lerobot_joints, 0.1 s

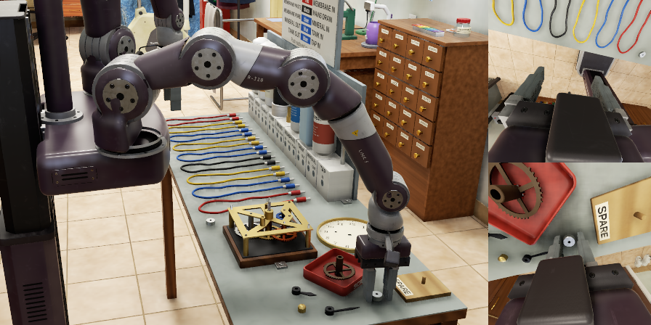R joints 20 69 20 60 0 31 -100, 510 -352 15, 0 0 -100, 99 -17 0, 31. L joints 43 -6 42 121 0 23 -44, 238 355 235, 0 0 -100, -1 -100 0, 94. Torso joints 785. Base. Camera -47 -1241 711, 27 88 -38, 96 -29 1
{"right_j1.pos": 20.0, "right_j2.pos": 69.2, "right_j3.pos": 19.7, "right_j4.pos": 59.8, "right_j5.pos": 0.1, "right_j6.pos": 31.4, "right_j7.pos": -100.1, "right_grip.pos": 33, "left_j1.pos": 43.4, "left_j2.pos": -5.8, "left_j3.pos": 41.8, "left_j4.pos": 120.9, "left_j5.pos": 0.2, "left_j6.pos": 23.4, "left_j7.pos": -44.1, "left_grip.pos": 100, "t1.pos": 785.0, "forward.pos": 0.0, "left.pos": 0.0, "turn_left.pos": 0.0}

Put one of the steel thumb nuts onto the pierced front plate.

{"right_j1.pos": 19.9, "right_j2.pos": 69.5, "right_j3.pos": 19.6, "right_j4.pos": 59.6, "right_j5.pos": 0.0, "right_j6.pos": 31.5, "right_j7.pos": -100.0, "right_grip.pos": 0, "left_j1.pos": 43.4, "left_j2.pos": -5.8, "left_j3.pos": 41.7, "left_j4.pos": 120.9, "left_j5.pos": 0.2, "left_j6.pos": 23.4, "left_j7.pos": -44.1, "left_grip.pos": 100, "t1.pos": 785.0, "forward.pos": 0.0, "left.pos": 0.2, "turn_left.pos": 0.0}
